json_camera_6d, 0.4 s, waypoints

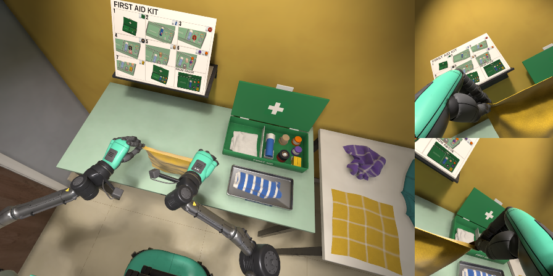R -13 84 749, 15 12 98, 45 -89 4, 0, tips 19 44 124, 17 53 126, 5 41 122, -13 47 122, -28 49 109. L -246 32 762, 41 -13 91, -25 94 24, 0, tips 13 -43 124, 19 -51 126, 3 -48 125, -13 -47 122, -27 -49 109. Base. Camera 1019, 5 -48 -87
{"right": {"position": [-0.013, 0.084, 0.749], "rotation": [-0.880, -0.435, 0.191, 0.450, -0.892, 0.039], "gripper": 0.000, "thumb": [0.019, 0.044, 0.124], "index": [0.017, 0.053, 0.126], "middle": [0.005, 0.041, 0.122], "ring": [-0.013, 0.047, 0.122], "little": [-0.028, 0.049, 0.109]}, "left": {"position": [-0.246, 0.032, 0.762], "rotation": [0.878, 0.329, -0.347, -0.254, 0.936, 0.243], "gripper": 0.000, "thumb": [0.013, -0.043, 0.124], "index": [0.019, -0.051, 0.126], "middle": [0.003, -0.048, 0.125], "ring": [-0.013, -0.047, 0.122], "little": [-0.027, -0.049, 0.109]}, "base": [0.000, 0.000, 0.000]}

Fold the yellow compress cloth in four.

{"right": {"position": [-0.013, 0.084, 0.749], "rotation": [-0.880, -0.435, 0.191, 0.450, -0.892, 0.039], "gripper": 0.000, "thumb": [0.018, 0.069, 0.112], "index": [0.020, 0.035, 0.119], "middle": [0.005, 0.040, 0.121], "ring": [-0.013, 0.047, 0.122], "little": [-0.028, 0.050, 0.109]}, "left": {"position": [-0.246, 0.032, 0.762], "rotation": [0.878, 0.329, -0.347, -0.255, 0.936, 0.244], "gripper": 0.000, "thumb": [0.018, -0.069, 0.112], "index": [0.020, -0.035, 0.119], "middle": [0.005, -0.041, 0.121], "ring": [-0.013, -0.047, 0.122], "little": [-0.027, -0.050, 0.109]}, "base": [0.000, 0.000, 0.000]}
